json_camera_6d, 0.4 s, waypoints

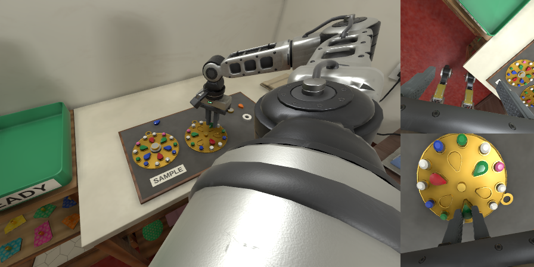R 44 -40 640, 0 71 71, -86 -36 36, 17. L -360 14 214, 0 71 71, 50 -61 61, 110. Base. Head -60 45. Camera 1250, 0 -71 -71
{"right": {"position": [0.044, -0.040, 0.640], "rotation": [-0.506, 0.611, -0.609, -0.862, -0.359, 0.357], "gripper": 0.017}, "left": {"position": [-0.360, 0.014, 0.214], "rotation": [-0.866, -0.354, 0.353, 0.500, -0.613, 0.611], "gripper": 0.110}, "base": [0.000, 0.000, 0.000], "head": [-1.047, 0.787]}

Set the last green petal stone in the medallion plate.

{"right": {"position": [0.043, -0.032, 0.649], "rotation": [-0.503, 0.612, -0.610, -0.864, -0.357, 0.355], "gripper": 0.000}, "left": {"position": [-0.360, 0.014, 0.214], "rotation": [-0.866, -0.354, 0.353, 0.500, -0.613, 0.611], "gripper": 0.110}, "base": [0.000, 0.000, 0.000], "head": [-1.045, 0.787]}
